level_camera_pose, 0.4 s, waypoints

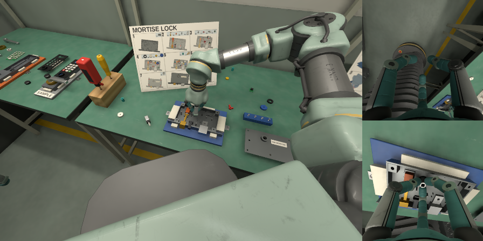R 64 505 405, 1 100 3, 85 1 -53, 10, tips 0 -12 147, 11 6 147, -12 7 146. L -488 372 68, 0 100 0, -59 0 81, 41, tips 0 21 147, 18 -11 147, -37 -22 146. Base. Camera 541, 0 82 57, 100 0 0
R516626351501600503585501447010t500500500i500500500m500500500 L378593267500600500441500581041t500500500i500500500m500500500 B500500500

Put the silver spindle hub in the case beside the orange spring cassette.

R516626351501600503585501447018t500496500i504502500m496502500 Li501500500
